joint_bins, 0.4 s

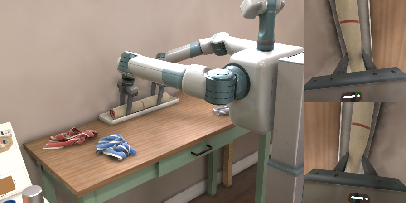R joints 95 9 -116 54 98 -61 -44, 835 -91 896, 26 0 -97, 97 -1 26, 50. L joints 95 13 -117 57 98 -60 -47, 837 129 897, 26 0 -97, -97 1 -26, 50. Torso joints 708. Base. Camera -718 1181 1622, 73 -59 -34, -64 -77 -4

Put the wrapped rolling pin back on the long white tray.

129 128 122 131 131 133 130 92 127 129 127 130 127 130 130 93 128 128 128 128
